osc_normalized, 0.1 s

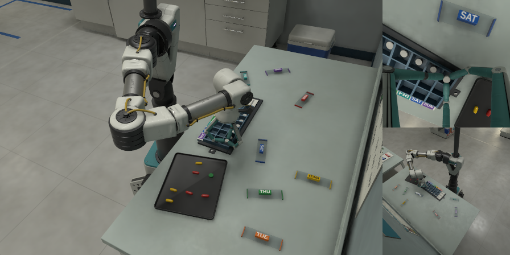R 385 -281 850, 0 0 -100, -17 -99 0, 16, tips 0 -13 165, 13 8 166, -13 7 166. Base. Camera 588 -1121 1744, -28 68 -68, 95 32 -7

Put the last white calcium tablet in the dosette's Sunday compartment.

[0.000, 0.000, 0.000, 0.000, 0.000, 0.000, 0.75, 0.000, 0.000, 0.000, 0.000, 0.000, 0.000, 0.000, 0.000, 0.000, 0.000, 0.000, 0.000]
